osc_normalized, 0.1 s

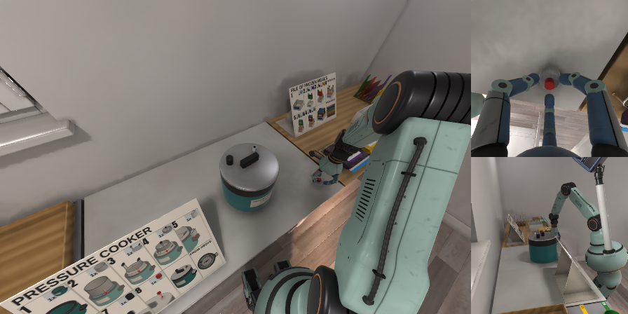R 367 -298 859, -1 1 -100, 7 -100 -1, 38, tips 0 -27 147, 23 13 147, -23 13 146. Base. Camera 49 194 1511, 63 -14 -76, -21 -98 0

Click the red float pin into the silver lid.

[0.000, 0.000, 0.000, 0.000, 0.000, 0.000, 0.55, 0.000, 0.039, -0.001, -0.027, -0.014, -0.001, 0.027, -0.014, -0.001, 0.000, 0.000, 0.000]
